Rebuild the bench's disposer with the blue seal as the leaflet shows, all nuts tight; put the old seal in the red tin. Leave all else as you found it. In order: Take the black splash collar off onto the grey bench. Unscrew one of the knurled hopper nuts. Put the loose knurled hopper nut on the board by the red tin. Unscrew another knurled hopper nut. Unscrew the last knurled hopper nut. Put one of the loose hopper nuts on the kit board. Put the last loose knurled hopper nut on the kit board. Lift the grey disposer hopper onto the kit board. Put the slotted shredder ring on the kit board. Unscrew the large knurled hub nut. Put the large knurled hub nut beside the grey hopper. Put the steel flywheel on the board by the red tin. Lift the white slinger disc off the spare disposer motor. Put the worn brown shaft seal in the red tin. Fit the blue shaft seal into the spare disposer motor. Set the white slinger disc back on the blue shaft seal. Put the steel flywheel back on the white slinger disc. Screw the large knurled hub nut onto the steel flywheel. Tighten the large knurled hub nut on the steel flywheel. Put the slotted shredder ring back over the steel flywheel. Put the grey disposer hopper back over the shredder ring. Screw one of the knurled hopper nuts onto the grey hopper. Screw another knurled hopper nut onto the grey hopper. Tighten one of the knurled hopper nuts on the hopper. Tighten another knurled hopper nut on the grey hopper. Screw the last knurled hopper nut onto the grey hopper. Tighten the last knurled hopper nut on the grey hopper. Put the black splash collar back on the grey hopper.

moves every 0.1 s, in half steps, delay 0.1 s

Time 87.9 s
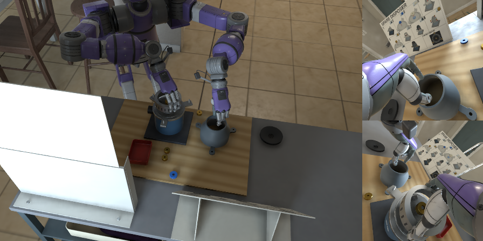C549 R493734486500600499554500416096t515486621i522607622m504606626r488604621e404676496 L542749471502600498480502598026t515482624i515425625m506457574r490460566e568699565

R423474501500514500500 L452470513493522477500
R407494500500516500500 L447470514494524475500
R401506501500516500500t497515503r501494501 L447470514494524473500
R402522504500516502500e416518524 L449472515494524473500e490472488
R409536503500516502500e423526525 L449474517494524475500
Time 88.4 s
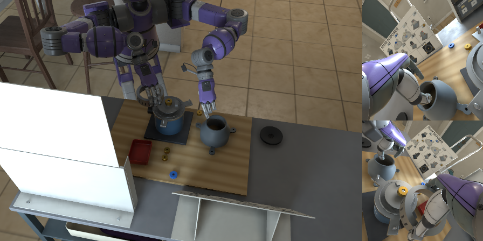C549 R471731486500600499542499409096t515486621i522607622m504606625r488604621e382677501 L530741474523597490502510599026t515482624i515425625m506457574r490460566e566693563

R419552502502514502500e432538522 L449474517494524475500
R429568502502512502500t496514503i498489504m501487501e442544520 L449478515494524475500
R447582500500508500500e459546514 L449482515494524475500
R465590501500506500500e475546504 L451486517494524475500
R480598501e493544495 L451488517494524475500
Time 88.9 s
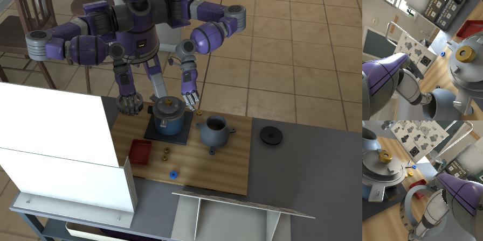C549 R451752486500600499531499405096t514485621i522609623m504606626r488603621e369689506 L516734479544586475530513595026t515482624i515425625m506457574r490460566e562688559

R490598500 L451488515494524475500
R494586501 L451490515494524475500
R494572501500502500500 L449490517494524473500
R496554499t498514503i498486504m501488501 L451492517494522473500
R500536500 L451490517494524475500e473478480
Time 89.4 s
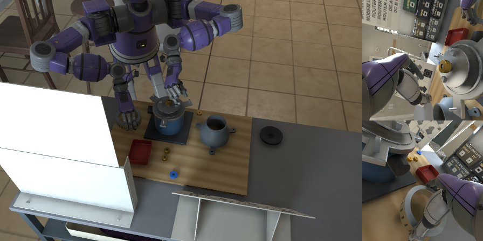C549 R449772487499600500530500405096t514485621i522609623m504606626r488603621e370700503 L504731482555573460551509586026t515482624i515425625m506457574r490460566e556684553

R500516500 L453490515493524477500e476474484
L455492516494524475500
R500502502 L464506513495518481500
L477520507496510487500
L490526502499504494500
